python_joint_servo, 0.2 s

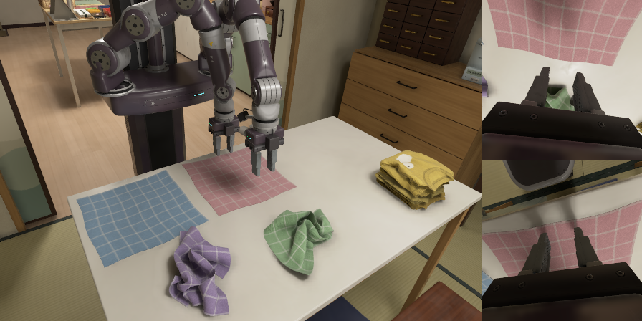R joints -49 48 2 115 0 15 54, 299 85 815, 0 -1 -100, 7 100 -1, 40. L joints -14 47 9 80 -2 40 13, 546 70 891, 8 0 -100, 5 100 0, 40. Torso joints 690. Base. Camera 1132 -415 1420, -68 47 -56, 55 84 4
right.servo_j([-0.857, 0.843, 0.041, 2.009, -0.006, 0.256, 0.937])
right.gripper.move(0.040)
left.servo_j([-0.251, 0.814, 0.155, 1.396, -0.032, 0.696, 0.224])
left.gripper.move(0.040)
torso.move(0.690)
base.move(0.000, 0.000, 0.000)

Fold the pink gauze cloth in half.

right.servo_j([-0.857, 0.839, 0.048, 2.020, -0.007, 0.241, 0.937])
